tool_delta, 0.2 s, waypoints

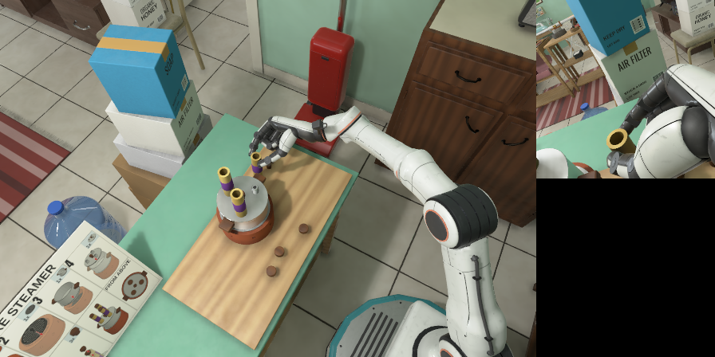R -80 941 616, -70 54 -47, -56 0 83, 11, tips 22 43 176, 22 90 177, 9 62 97, -14 57 87, -30 56 78. Camera 1090, -5 87 50, 100 5 0

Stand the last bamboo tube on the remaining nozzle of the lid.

R543504481504501497489t502519495i502485495m500500496r500501496l500501497
